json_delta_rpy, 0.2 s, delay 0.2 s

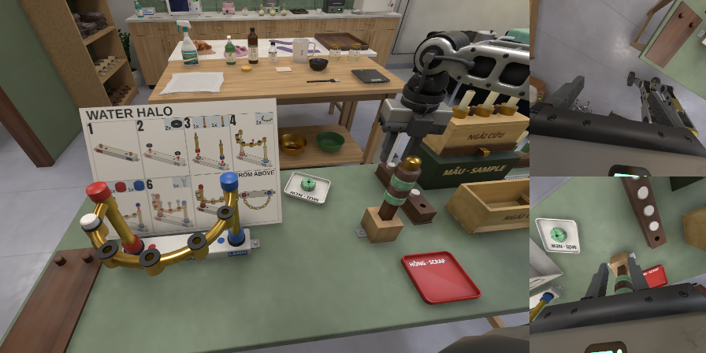R 401 -463 1025, 0 1 -100, -49 -87 -1, 34. L 341 455 1150, 0 0 -100, 0 -100 0, 110. Base. Head -23 41. Camera 117 -33 1345, 69 -29 -66, -39 -92 0

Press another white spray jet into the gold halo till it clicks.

{"right": {"position": {"x": -9.4, "y": -34.7, "z": -19.8}, "rotation": {"roll": -0.3, "pitch": 0.0, "yaw": -4.3}}}
